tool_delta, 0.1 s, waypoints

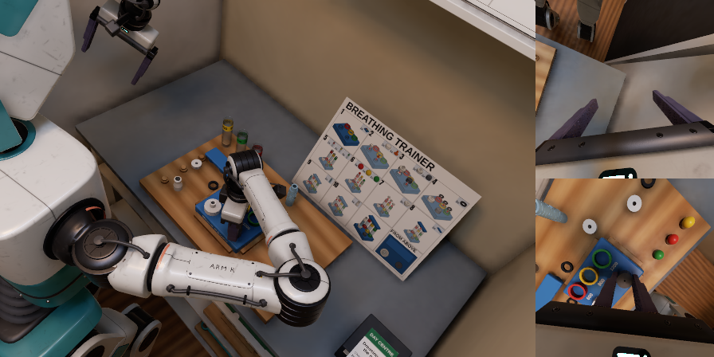R 48 924 547, 1 100 1, -27 1 -96, 34. L -302 722 893, -43 89 15, -86 -45 22, 128. Base. Camera 993, 11 78 61, 99 -14 0

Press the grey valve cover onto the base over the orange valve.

R500500500499499500510 L499499499500500501500 B500500500
